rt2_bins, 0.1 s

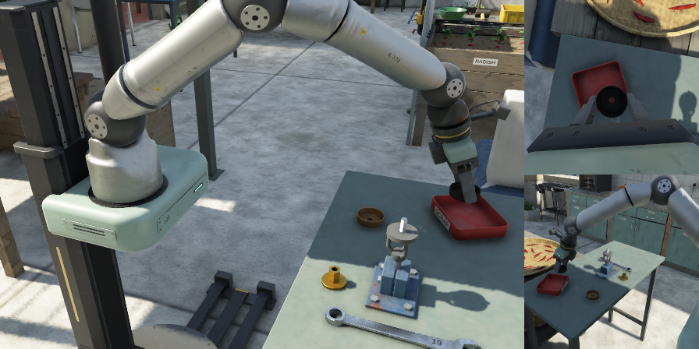R 702 182 100, 34 10 -94, 27 -96 0, 54. Camera 625 -705 576, -32 82 -48, 93 36 -2

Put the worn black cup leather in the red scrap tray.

0 133 138 121 129 128 130 137
